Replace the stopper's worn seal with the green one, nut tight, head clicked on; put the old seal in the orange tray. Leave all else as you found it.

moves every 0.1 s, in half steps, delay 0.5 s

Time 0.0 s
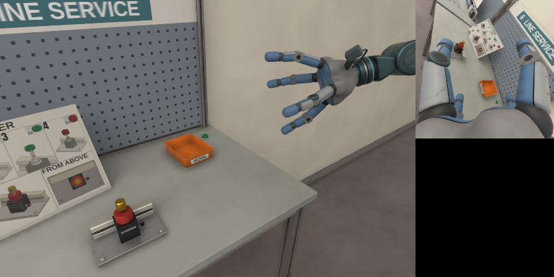C528 R540545385405529507506497600160t500407658i593500658m500593658r407500658e626522325

hold
R500494500
R500480500e500482500
R500464500e500464500
R500454500e500454500
R500452500e500456500
R500456500e500458500
R500468500e500460500
R500484500e500474500
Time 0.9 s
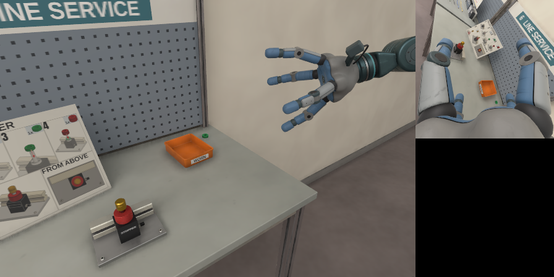C528 R540541385405529507506497600160t500407658i593500658m500593658r407500658e626518325

hold
hold
hold
hold
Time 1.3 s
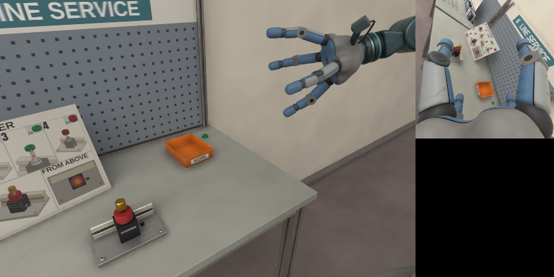C528 R540532385405529507506497600160t500407658i593500658m500593658r407500658e626509325

B501500501
B509500507
B524500518
B539501529
R493504507 B547502536
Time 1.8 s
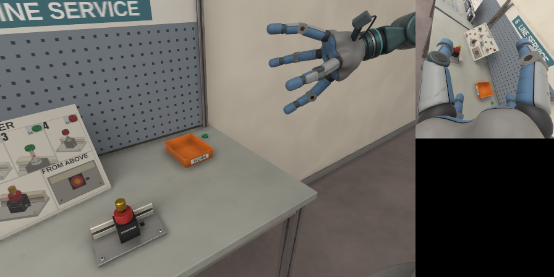C528 R541532385405529507506497600160t500407658i593500658m500593658r407500658e626508325

B547502536
B540501529
B527501518
R504498497 B512500507
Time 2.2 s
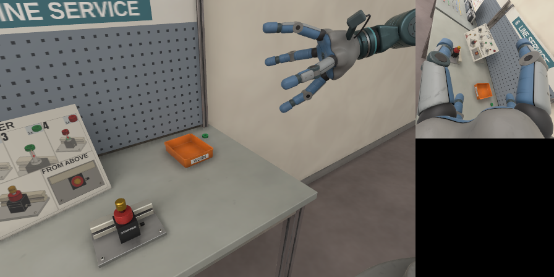C528 R534531389404529504503497600160t500407658i593500658m500593658r407500658e620508335

hold
hold
hold
hold
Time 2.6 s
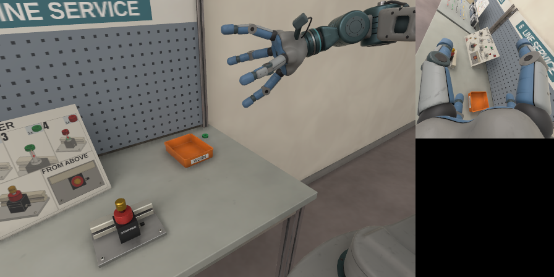C528 R514532400405529494492497600160t500407658i593500658m500593658r407500658e607508353

hold
hold
hold
R490506497501504496500t500507500i493500500m500493500r507500500
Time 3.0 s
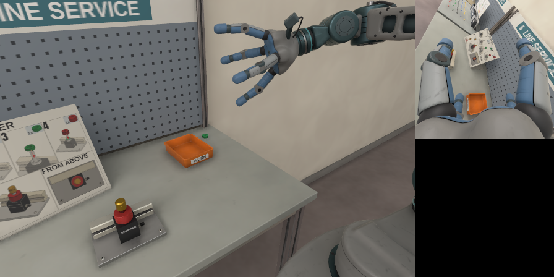C528 R513532400405529493492497600160t500407658i593500658m500593658r407500658e607508353

R479512491501508490500t500512500i488500500m500488500r512500500
R464522483502514482500t500511500
R452530480501518476500t500511499i489500499m500489499r511500499
R447534475502522470500t500511500i489500500m500489500r511500500
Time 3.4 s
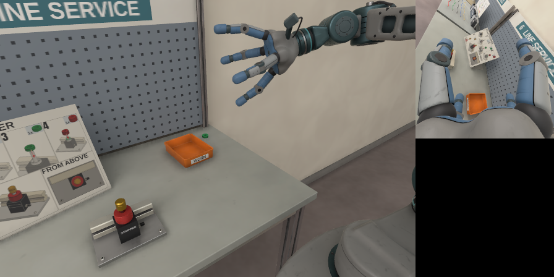C528 R513532400405529493492497600160t500407658i593500658m500593658r407500658e607508353

R445536475504524468500t500511500i489500500m500489500r511500500
R447536475504526468500t500512500i488500500m500488500r512500500
R447534475502526468500t500512500i489500500m500489500r511500500
R437540470498524469500t500511500i489500500m500489500r511500500
